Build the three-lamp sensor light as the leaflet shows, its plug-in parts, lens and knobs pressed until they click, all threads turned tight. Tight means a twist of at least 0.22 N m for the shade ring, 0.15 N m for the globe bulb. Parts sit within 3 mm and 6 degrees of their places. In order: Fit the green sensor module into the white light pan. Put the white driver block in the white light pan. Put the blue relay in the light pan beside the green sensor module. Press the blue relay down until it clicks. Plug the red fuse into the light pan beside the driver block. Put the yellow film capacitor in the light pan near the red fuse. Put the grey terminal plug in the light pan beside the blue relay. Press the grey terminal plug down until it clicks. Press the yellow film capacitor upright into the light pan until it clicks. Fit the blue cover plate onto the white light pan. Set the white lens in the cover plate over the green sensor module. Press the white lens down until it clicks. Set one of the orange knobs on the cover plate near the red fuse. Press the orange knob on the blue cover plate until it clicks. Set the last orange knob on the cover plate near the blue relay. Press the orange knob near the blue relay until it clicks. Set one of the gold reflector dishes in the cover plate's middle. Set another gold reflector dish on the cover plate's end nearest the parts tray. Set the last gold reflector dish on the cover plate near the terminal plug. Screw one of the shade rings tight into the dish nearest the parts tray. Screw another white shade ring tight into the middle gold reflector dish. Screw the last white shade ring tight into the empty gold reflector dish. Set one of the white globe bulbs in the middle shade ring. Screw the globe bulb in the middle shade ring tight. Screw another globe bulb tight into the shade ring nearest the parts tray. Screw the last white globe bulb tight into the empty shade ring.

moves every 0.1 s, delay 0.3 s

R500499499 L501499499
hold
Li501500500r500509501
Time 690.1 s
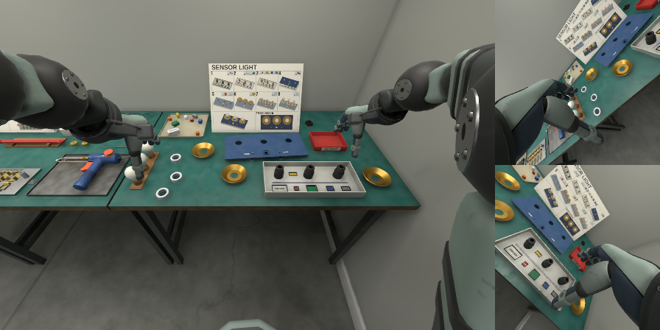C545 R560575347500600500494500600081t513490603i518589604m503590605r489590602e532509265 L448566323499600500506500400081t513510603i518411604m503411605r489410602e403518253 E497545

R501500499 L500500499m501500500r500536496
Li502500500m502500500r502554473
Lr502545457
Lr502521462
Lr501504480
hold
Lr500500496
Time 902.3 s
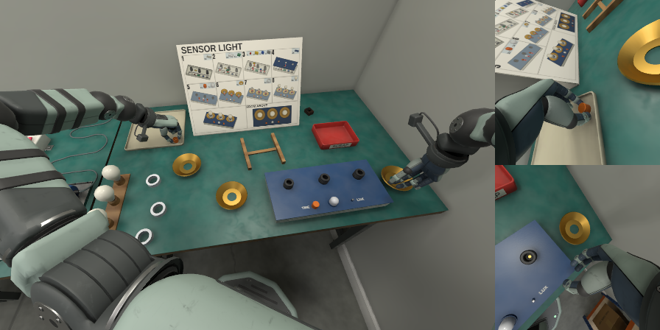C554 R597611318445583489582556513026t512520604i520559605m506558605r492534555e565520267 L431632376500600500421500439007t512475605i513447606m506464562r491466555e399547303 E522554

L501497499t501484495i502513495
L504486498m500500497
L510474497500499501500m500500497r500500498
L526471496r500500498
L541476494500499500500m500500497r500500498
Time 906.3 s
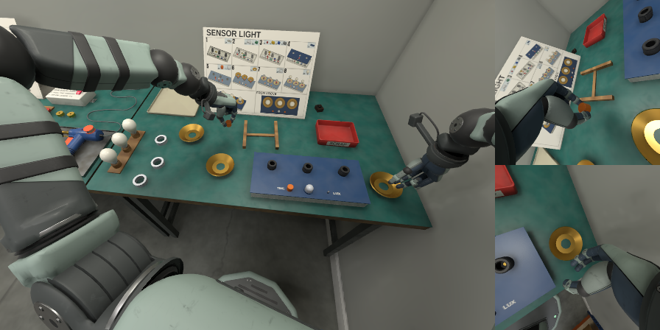C554 R597611318445583489581556513026t512520604i520559605m506558605r492534555e564520267 L482606370499600501423500436005t513474604i513450605m506462553r491464547e421526307 E522554

L527502480
L539503472
L544503469500501500500
L546504467
L546505467
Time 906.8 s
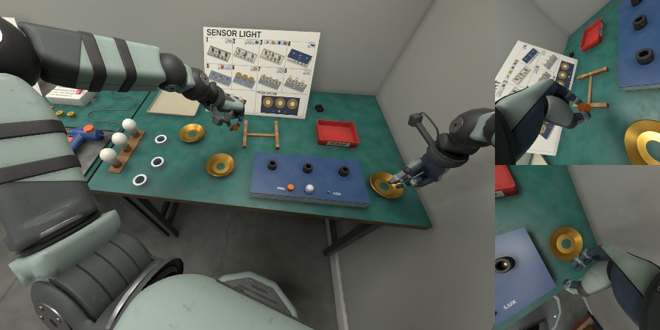C554 R597611318445583489582556513026t512520604i520559605m506558605r492534555e565520267 L490607365499600501423500436005t513474604i513450605m506462553r491464547e424525307 E522554

L545505467500500499500
L547505466
L546504467
L546504467500501500500e542500500
L545505467e542502498
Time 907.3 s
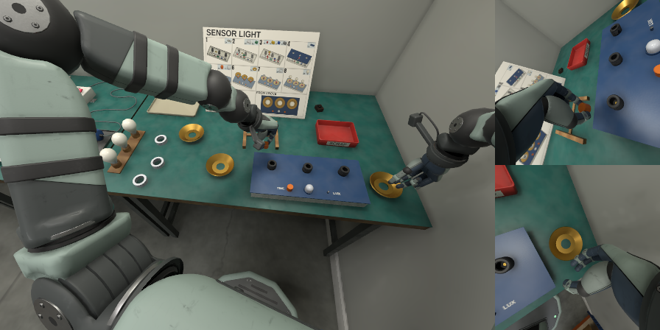C554 R597611318445583489582556513026t512520604i520559605m506558605r492534555e564520267 L514610349500600500422500437005t513474604i513450605m506462553r491464547e441520308 E522554

L545505467499501499500
L545504468
L546505467
L543506469
L538508471
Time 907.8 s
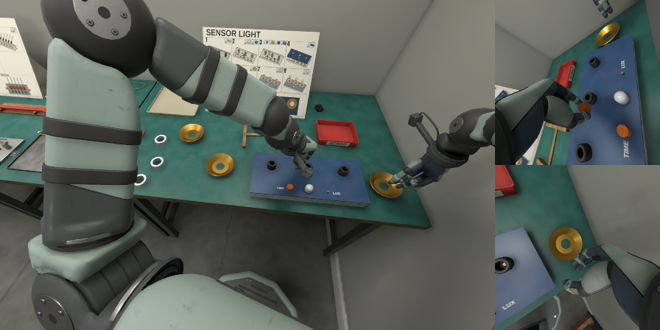C554 R597611318445583489582556513026t512520604i520559605m506558605r492534555e564520267 L538613332500600500422500438005t513474604i513450605m506462553r491464547e463519307 E522554

L524514481
L510519492
L502514498
hold
L498500499500501500500
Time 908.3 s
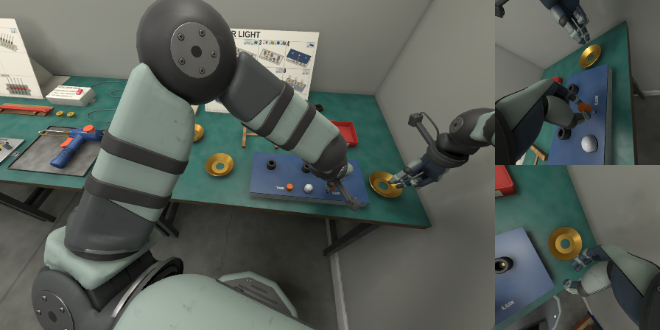C554 R597611318445583489581556513026t512520604i520559605m506558605r492534555e564520268 L556618319500600500422500438005t513474604i513450605m506462553r491464547e483523301 E522554

L498499499
hold
hold
hold
L498499500
L498499501
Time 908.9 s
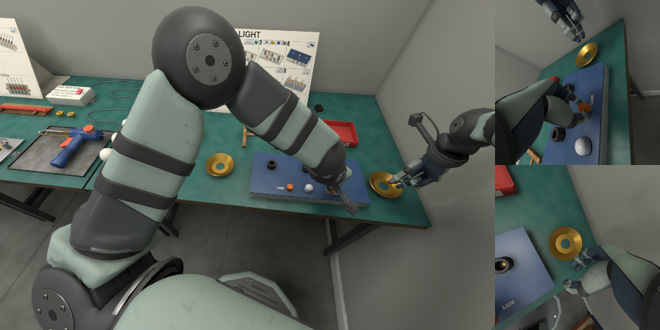C554 R597611318445583489581556513026t512520604i520559605m506558605r492534555e564520267 L557621319500600500421500439005t513474604i513450605m506462553r491464547e486525301 E522554

hold
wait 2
L498503500500500502500
R499499499 L497505501499500503500
L497505501t502485495i502512496
L498504500500500501500
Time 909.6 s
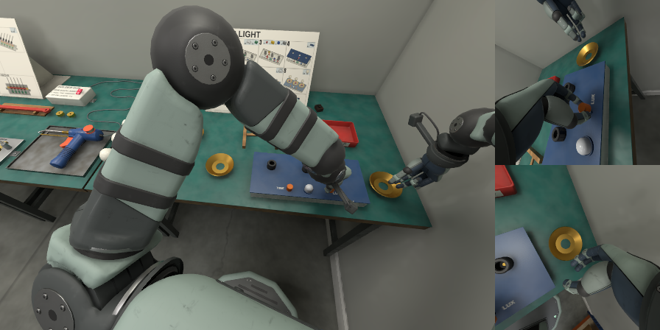C554 R597611318445583489581556513026t512520604i520559605m506558605r492534555e564520267 L557621319500600500421500439005t513474604i513450605m506462553r491464547e485525301 E522554

L499503499
L500503499
L499503500
L499504500
hold
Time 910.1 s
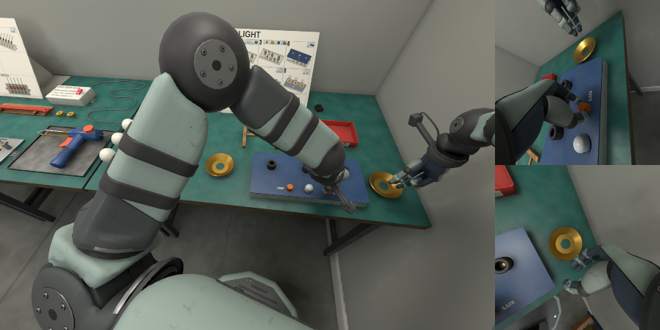C554 R597611318445583489581556513026t512520604i520559605m506558605r492534555e564520267 L556624320496600499421497439005t513473604i513449605m506462553r491464547e487526301 E522554

hold
L499500499
Lt501489497i502511497
Lt501493498i501506498
Lt500498499i500502499
L499501499t500500499i499500500
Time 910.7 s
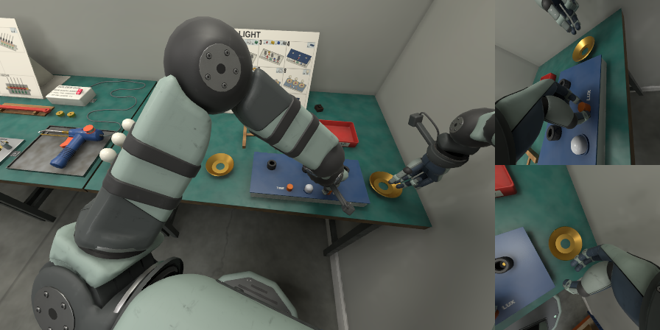C554 R597611318445583489581556513026t512520604i520559605m506558605r492534555e564520268 L556625320497600499421497439005t513473604i513449605m506462553r491464547e487527302 E522554

Lt500501500i500499500
hold
Lt500501500i500499500
Lt501502500i500497500
Lt500505500i499493500m500501502r500501502
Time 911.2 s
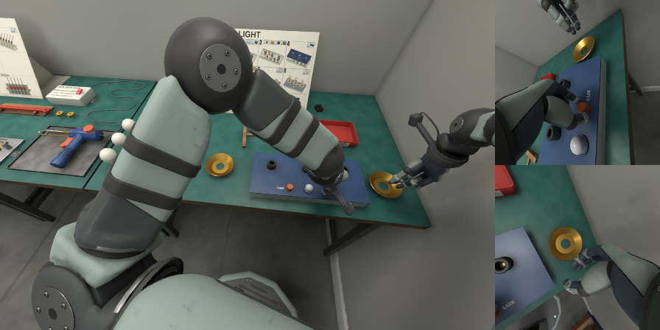C554 R597611318445583489581556513026t512520604i520559605m506558605r492534555e564520268 L556625320497600499421497439008t513475604i513448605m506462552r491464547e488527302 E522554

Li500492500m500500504r500502505
Lt500502500i500492500m500500505r500502505
Li500494500m500500505r500501505
L499499500i499495500m499500505r500500504
Li499497501m499500504
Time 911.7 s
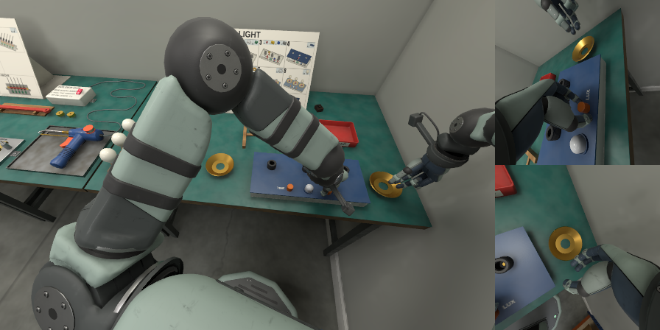C554 R597611318445583489581556513026t512520604i520559605m506558605r492534555e564520268 L556625320497600499421497439014t513480604i513443605m506463555r491466550e488527302 E522554

L499498500m500500503
L499496500i500502501r500500501
L500489500i500503500
L502482501500500499500i501504500
L507488505501500497500i500503500
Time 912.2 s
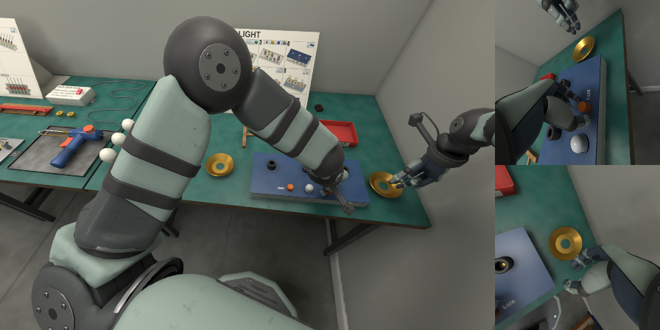C554 R597611318445583489581556513026t512520604i520559605m506558605r492534555e564520267 L556625320496600499421497439017t513480604i512438606m505463561r491466555e487527302 E522554

L511499508501500497500
L508507506
L503508502500500499500
L499510499
L498514499t500498501
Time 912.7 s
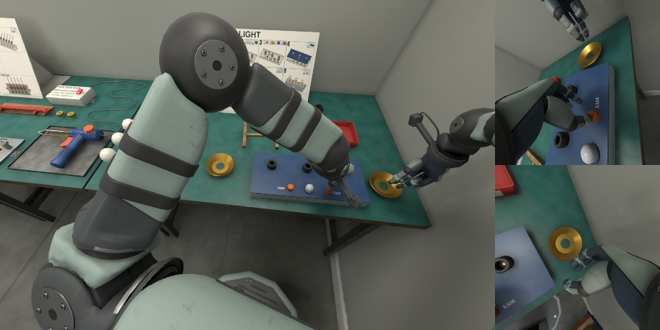C554 R597611318445583489581556513026t512520604i520559605m506558605r492534555e564520267 L560621322499600500421500439015t513480604i513442606m506463562r491466555e487526302 E522554

L499516499t500497501
L499517499
L498518499t501495501
L497516499
L497508499t502494500
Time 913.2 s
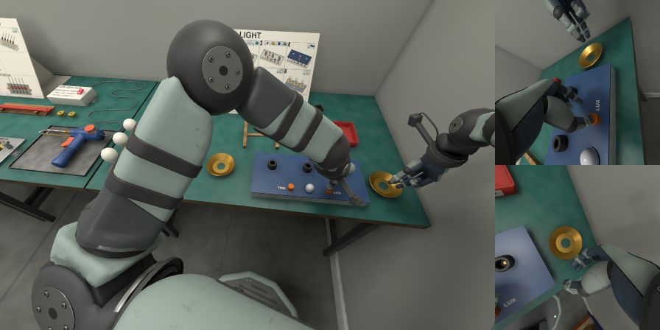C554 R598611318445583489582556514026t512520604i520559605m506558605r492534555e565521269 L561622324501600500421500438017t511483604i513442606m506463562r491466555e489528304 E522554

L497500499t502493500
L498498500
L499499499
hold
hold
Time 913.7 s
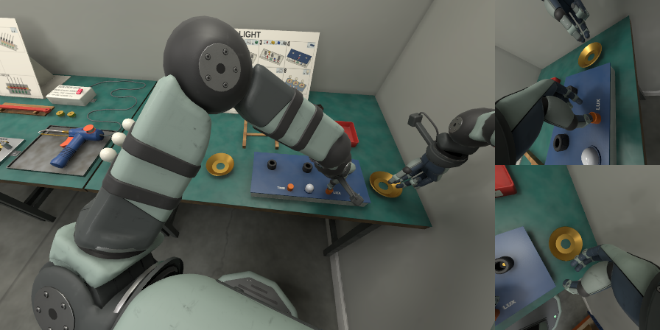C554 R597612318445582489581557513026t512520604i520559605m506558605r492534555e565520268 L560621323499600499421499439014t513479605i513442606m506463562r491466555e487527302 E522554

Lt500501500
Lt500502500
Lt499503500
Lt499504500
hold
Lt500503500
hold
